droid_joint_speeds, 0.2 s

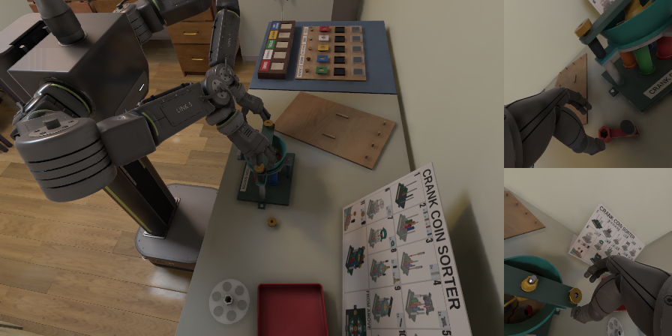R joints 118 35 -120 118 66 -76 107, 510 -132 1015, 0 0 -100, 94 -34 0, 52, tips 12 7 104, 20 72 105, 6 71 105, -8 34 55, -18 33 50. L joints 103 38 -130 129 36 -66 111, 444 122 885, -1 0 -100, -100 0 1, 52, tips 12 -7 105, 20 -72 105, 5 -72 105, -8 -34 53, -19 -34 47. Torso joints 722. Base. Camera 629 -543 1556, -19 57 -80, 98 19 -10

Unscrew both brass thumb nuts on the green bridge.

[0.00, 0.01, 0.00, 0.00, 0.00, 0.00, 0.00, 0.35, 0.000, 0.000, 0.000, 0.000, 0.000, 0.000, 0.000, 0.000, 0.000, 0.000, 0.000, 0.000, 0.000, 0.000, 0.000, 0.23, 0.27, 0.38, 0.01, 0.53, 0.37, -1.13, 0.35, 0.000, 0.000, 0.000, 0.000, 0.000, 0.000, 0.000, 0.000, 0.000, 0.000, 0.001, 0.005, 0.002, 0.002, 0.011, 0.000, 0.000, 0.000, 0.00]
